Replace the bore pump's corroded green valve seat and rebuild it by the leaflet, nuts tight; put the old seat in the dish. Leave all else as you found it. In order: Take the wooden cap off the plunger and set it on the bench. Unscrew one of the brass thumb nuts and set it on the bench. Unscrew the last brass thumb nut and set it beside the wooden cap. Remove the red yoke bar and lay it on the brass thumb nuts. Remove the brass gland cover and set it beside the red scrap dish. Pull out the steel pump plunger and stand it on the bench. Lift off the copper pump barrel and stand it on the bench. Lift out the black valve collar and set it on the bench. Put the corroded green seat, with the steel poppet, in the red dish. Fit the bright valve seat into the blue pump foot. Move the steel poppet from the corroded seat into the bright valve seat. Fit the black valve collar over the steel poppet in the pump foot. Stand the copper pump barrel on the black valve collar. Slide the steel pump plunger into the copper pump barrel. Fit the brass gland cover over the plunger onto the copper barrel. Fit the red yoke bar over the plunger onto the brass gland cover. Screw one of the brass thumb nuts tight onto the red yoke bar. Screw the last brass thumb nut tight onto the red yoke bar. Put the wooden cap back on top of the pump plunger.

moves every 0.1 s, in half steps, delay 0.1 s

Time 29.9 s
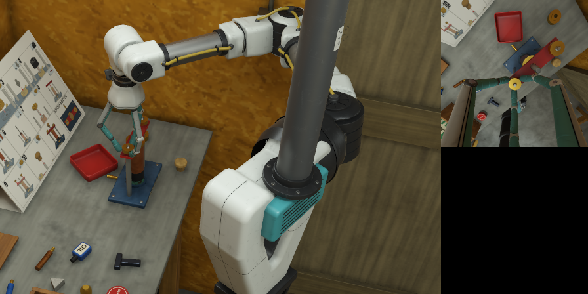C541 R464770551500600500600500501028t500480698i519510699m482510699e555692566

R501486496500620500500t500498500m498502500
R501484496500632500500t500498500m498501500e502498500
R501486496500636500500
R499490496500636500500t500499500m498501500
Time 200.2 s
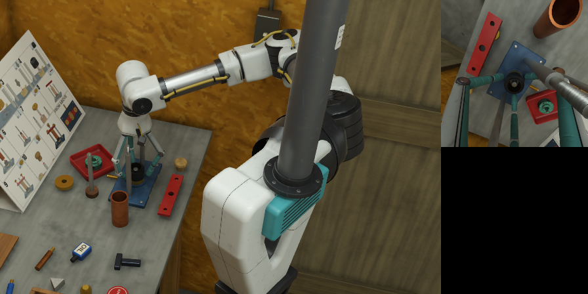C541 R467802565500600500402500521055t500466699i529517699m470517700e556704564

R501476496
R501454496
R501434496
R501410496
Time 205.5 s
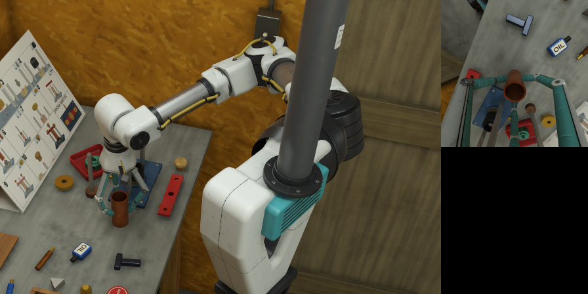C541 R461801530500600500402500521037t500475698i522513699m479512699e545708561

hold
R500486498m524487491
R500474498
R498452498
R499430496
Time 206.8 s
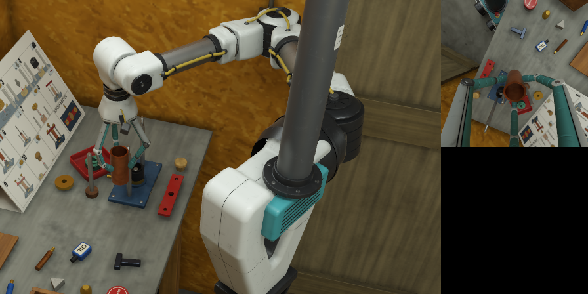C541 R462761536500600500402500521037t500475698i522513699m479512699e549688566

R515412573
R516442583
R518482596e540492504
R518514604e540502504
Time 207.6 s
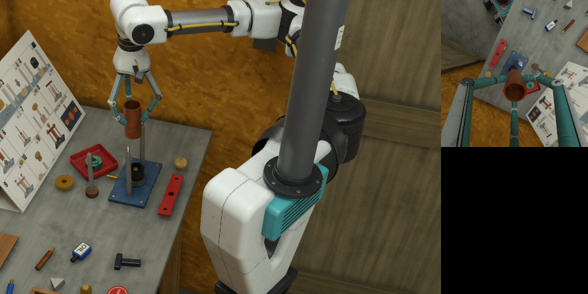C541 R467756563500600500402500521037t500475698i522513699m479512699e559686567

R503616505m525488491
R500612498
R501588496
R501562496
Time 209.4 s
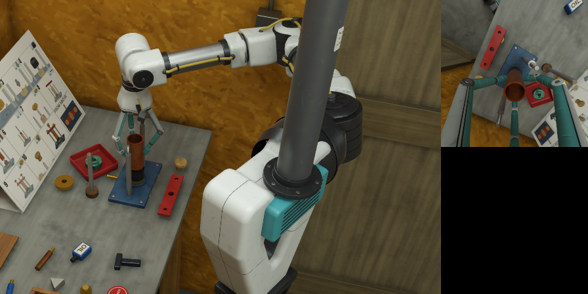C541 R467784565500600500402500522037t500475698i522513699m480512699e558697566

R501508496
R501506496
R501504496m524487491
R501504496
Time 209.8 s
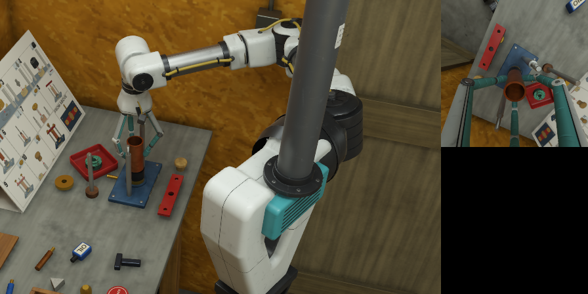C541 R467786565500600500402500521037t500475698i522513699m480512699e558698565

R501502496
R501502496
R501496496
hold
R500494498
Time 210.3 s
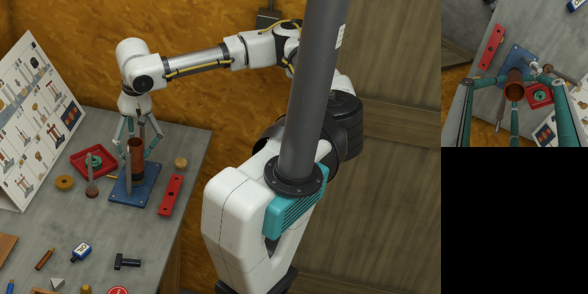C541 R467787565500600500402500521037t500475698i522513699m479512699e558698565

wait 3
R501498496t500512497i483490495m517490495
Rt500503499i495497499m505497499
Rt500499500i501500500m499500500
Rt500499500i501501500m499501500
Rt500499500i501501500m499501500
Rt500498500i502501500m499501500
Rt500494500i505503500m494504500
Rt500494501
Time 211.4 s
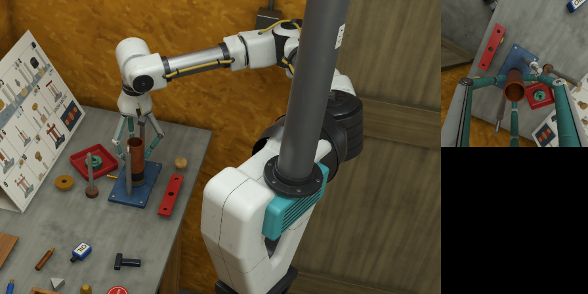C541 R467787565500600500402500521044t500472699i525515699m476514700e558699565

R500496498
hold
Rm499500500
hold
R500494498
R501484496
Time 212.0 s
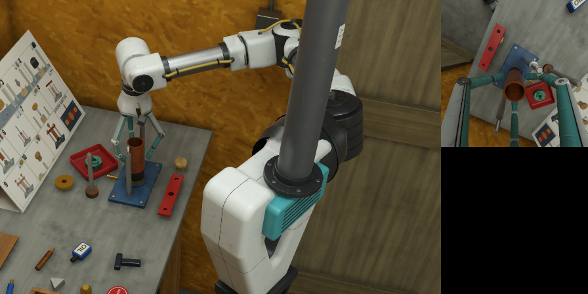C541 R467787565500600500402500521055t500466700i529517699m471517700e558698565

R501470496
R501448496
R497428495
R481414489
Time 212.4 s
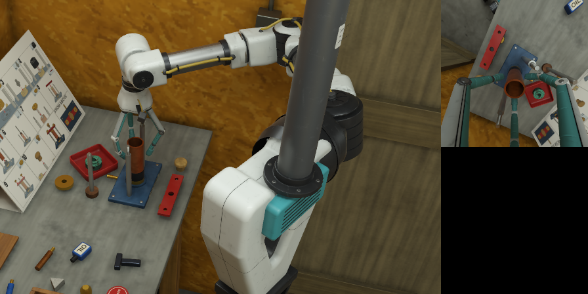C541 R468782565500600500402500521055t500466700i529517699m471517700e559696566

R461410478
R435424464
R412442454e412476491
R397470448
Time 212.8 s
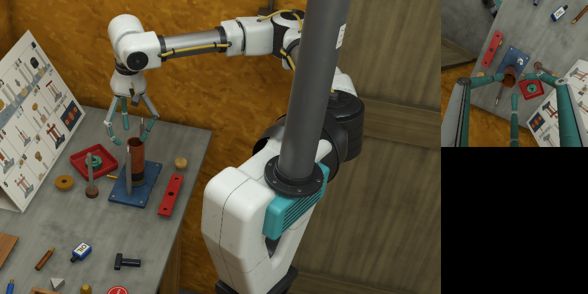C541 R461768562500600500402500521055t500466700i529517699m471517700e550692566

R393494447
R408518454
R431532463
R459534476
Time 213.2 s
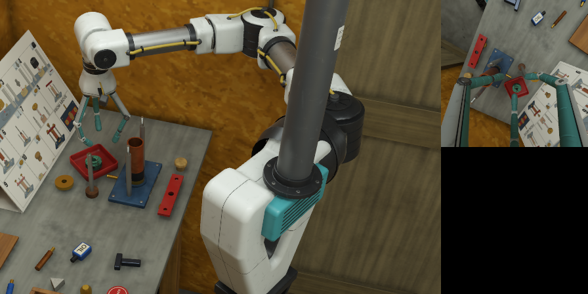C541 R444768555501600500402501521055t500466700i529517699m471517700e534693562

R480528487
hold
R499508496
hold
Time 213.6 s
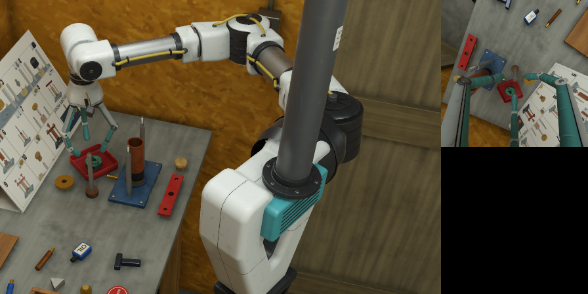C541 R440773553500600500402500522055t500466700i529517699m471517700e532695561

hold
hold
R500510498t500503500i498498500m503498500
R498524498t500509500i493496500m508495500
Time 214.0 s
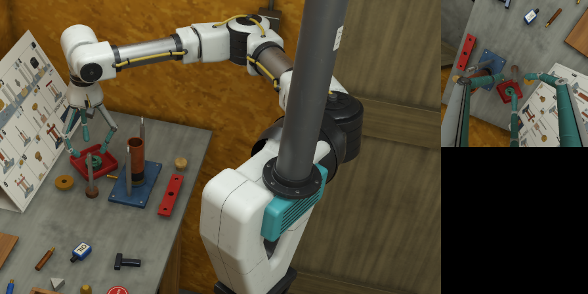C541 R440773553500600500402500521054t500467700i529517699m471517700e532695561

R498544498t500512500i490494500m511494500
R499560496t500502500i498499500m503499500
R501566496t500507498i491495498m509495497
R502560498t500503500i497498500m502498500
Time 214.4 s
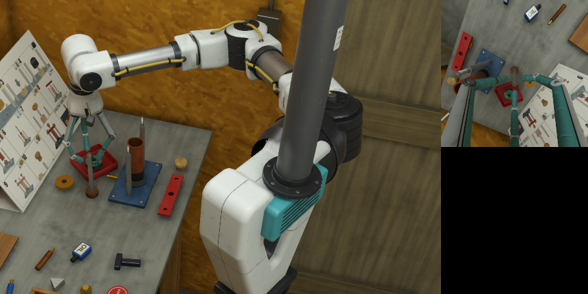C541 R440783553500600500402500522029t500479698i518511698m483510698e531699560

R500546498t500504499i495497499m505497499
R501532496t500509498i489494497m512493497e501512496
R501518496t500502500i498499500m502499500
Rt500497502i504502502m495503502
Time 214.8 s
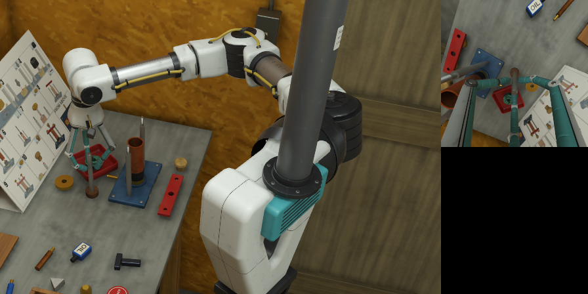C541 R440789553500600500402500521016t500484698i512507698m488507698e531702559

Rt500494502
hold
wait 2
Rt500505500i496498500m505498500
hold
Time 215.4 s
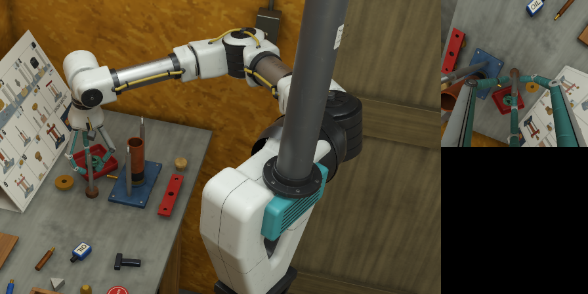C541 R440789553500600500402500521026t500481700i517510699m484510700e531702559

Rt500505500i496498500m505497500
Rt500505500i496498500m504497500
Rt500505500i496498500m504497500
Rt500505500i496498500m504497500
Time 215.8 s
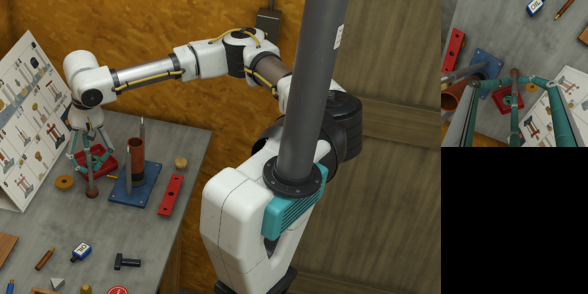C541 R440789553500600500402500521013t500487700i512507699m489506700e531702559

Rt500505500i496497500m505497500
Rt500501500i500499500m500500499
Rt500506497i492495497m509495496
Rt500513495i485491493m516490493
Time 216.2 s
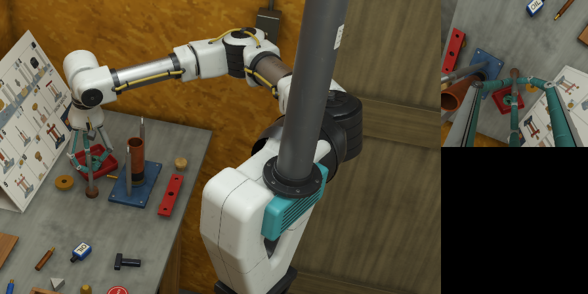C541 R440789553500600500402500521008t500490699i510506700m491505699e531702559

Rt500515494i482490492m519489492
Rt500511496i485492494m515491494
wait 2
R500486498
R500474498
R500454498
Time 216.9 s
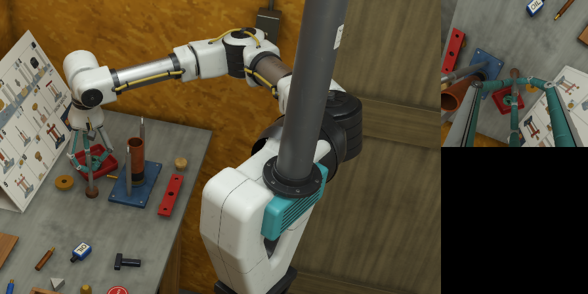C541 R440789553500600500402500521007t500491699i509506699m492505699e531702559

R502436498
R504408499t500511496i484491493m516491493
R508386501t500513495i482490492m518490492e512446514
R514372502t500515495i480489491m520489491e518440515
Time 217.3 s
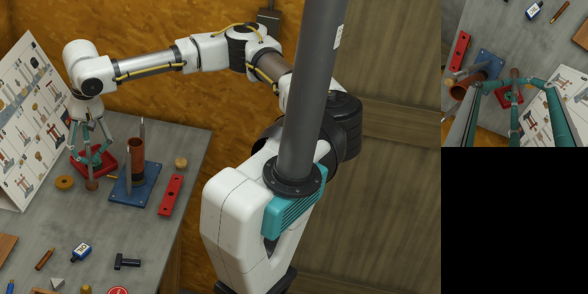C541 R440775553500600500402500522007t500491699i509506699m492505699e532696561

R521366505t500515494i479488490m521488490e522436515
R531366511e530442515
R542372517e538442516
R552390520
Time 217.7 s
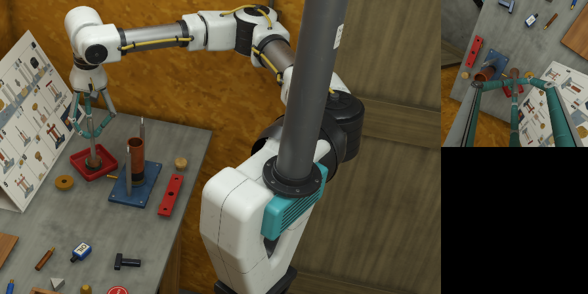C541 R444757555500600500402500521006t500492699i509506699m492505699e537686563

R561416524
R572444529
R584470535
R587494538
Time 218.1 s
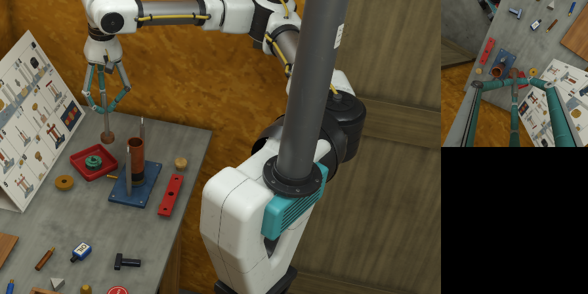C541 R454744559500600500402500521006t500492699i509506699m492505699e548681566

R580510534
R557522523
R533526511
R514520502
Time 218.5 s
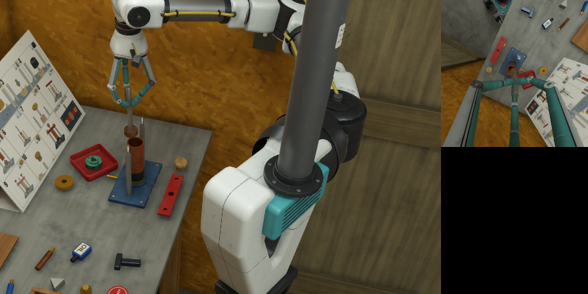C541 R466746565500600500402500521006t500492699i509506699m492505699e558683567

hold
hold
hold
hold
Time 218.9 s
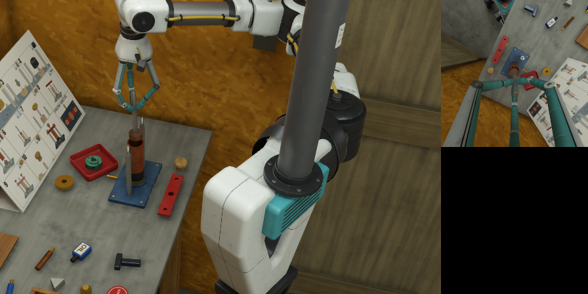C541 R467748565500600500402500521006t500492699i509506699m492505699e559684567

R501498496
R500504498
R500508498
R500510498
R498510498
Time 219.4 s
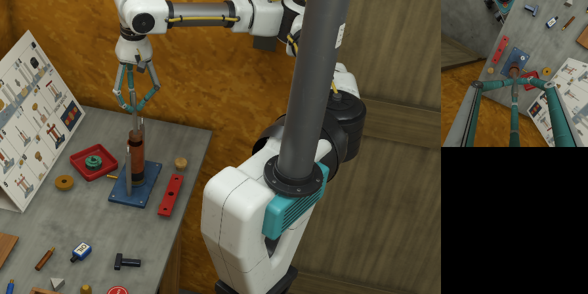C541 R467749565500600500402500521006t500492699i509506699m492505699e559684567

R499508496
R501508496
R501508496
R501508496
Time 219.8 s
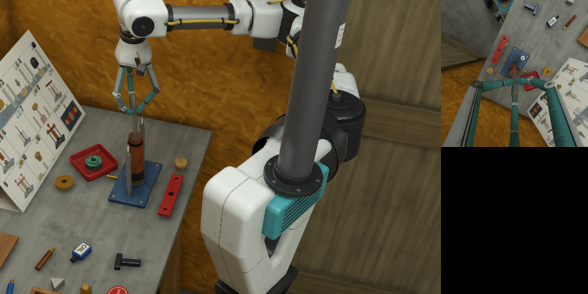C541 R467751565500600500402500521006t500492699i509506699m492505699e559685567

R501510496e504498501
hold
hold
R501498496
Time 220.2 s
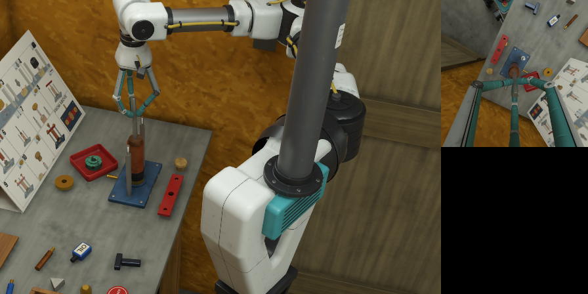C541 R467753565500600500402500521006t500492699i509506699m492505699e559685567

hold
Rt500514495i478488489
hold
R500500498
R500512498
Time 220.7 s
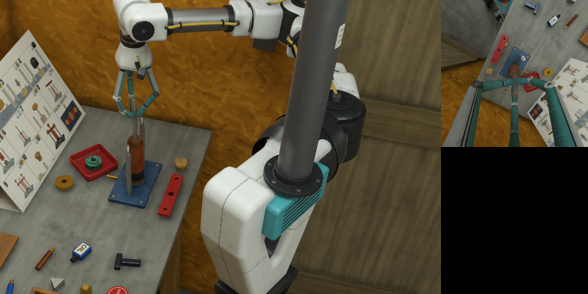C541 R467753565500600500402500521006t500492699i508506699m492505699e559685567

R500528498
R503544496
R503556496
R503564496i479488490m522489490
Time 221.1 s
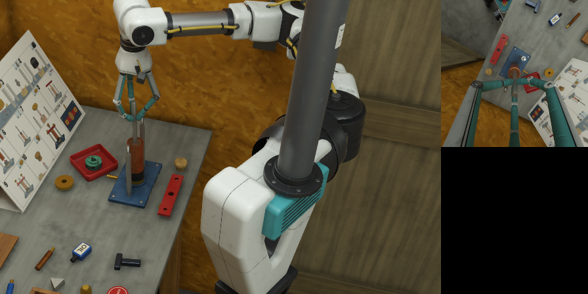C541 R467759565500600500402500521006t500492699i508506699m492505699e559688567

R502566498
R503560496
R503548496
R503530496
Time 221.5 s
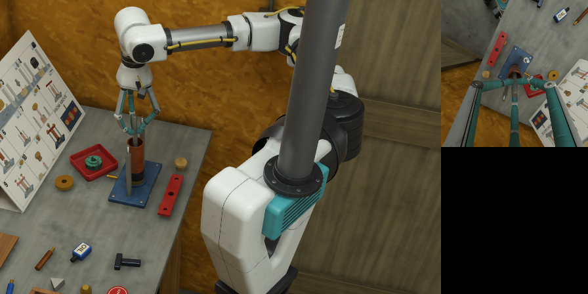C541 R468770565500600500402500521006t500492699i509506699m492505699e559692566

hold
hold
hold
hold
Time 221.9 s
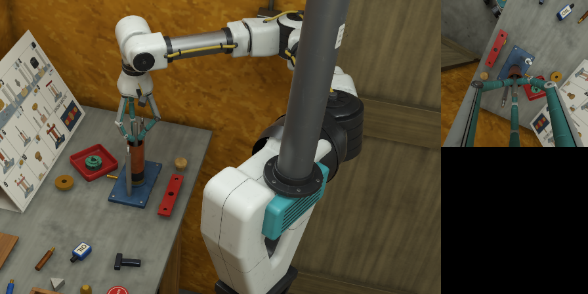C541 R468773565500600500402500521006t500492699i509506699m492505699e559693566

hold
R501500496
R501504496
R501508496
R500508498
hold
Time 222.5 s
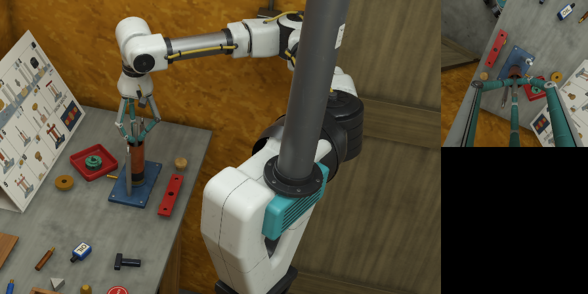C541 R468774565500600500402500521006t500492699i509506699m492505699e559694566

R500496498
hold
hold
hold
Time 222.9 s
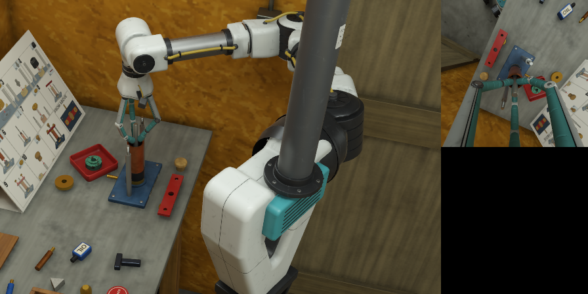C541 R468774565500600500402500521006t500492699i509506699m492505699e559694566

hold
R501498496
Rt500513495m521489491
Rt500506498i490494496m510495496
Rt500499500i500500501m500500501
Ri501501500m499501500
Rt500499500i501501500m499501500
Rt500498500i501501499m498501499
Rt500497500i502501500m497501500
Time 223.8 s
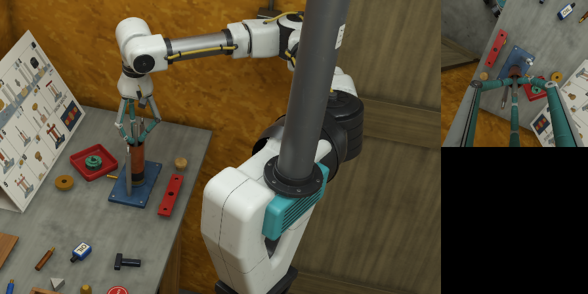C541 R468774565500600500402500521012t500489699i511507699m490507700e560694566

Rt500491500i507504500m492504500
Rt500486500i512506500m488506500
Rt500483500i515508500m486508500
Rt500484500i515508500m486508500
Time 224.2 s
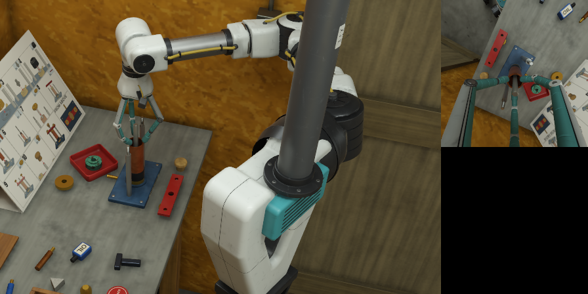C541 R468774565500600500402500521040t500473699i523513699m477513700e560694566

Ri509505500
Rt500495500m495503500
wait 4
R501488496
R501478496
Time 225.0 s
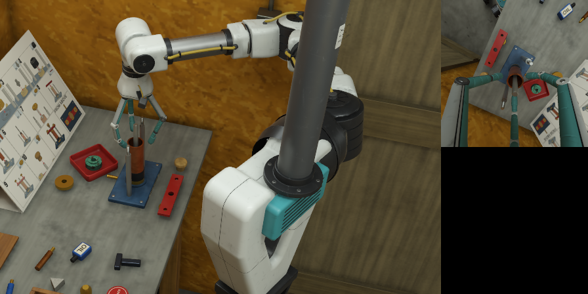C541 R468774565500600500402500521061t500463699i532518699m468518700e559694566

R500458498
R500438498
R494424497
R489418494
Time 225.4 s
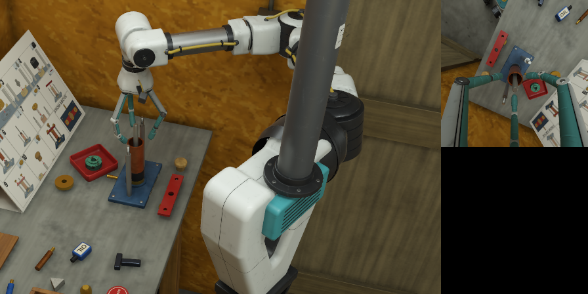C541 R468767565500600500402500521061t500463699i532518699m468518700e560691567

R467424491
R439436489
R407456484
R386476480e388486481
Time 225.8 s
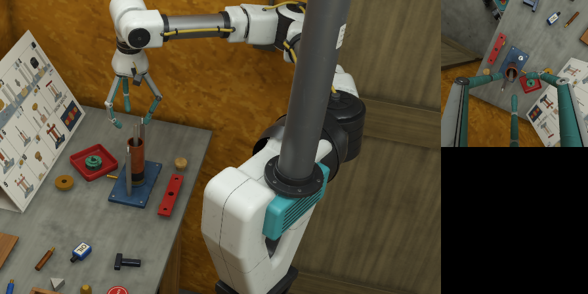C541 R460755564500600500402500521061t500463699i532518699m468518700e551687566

R376494479
R376508479
R384532480
R393558484
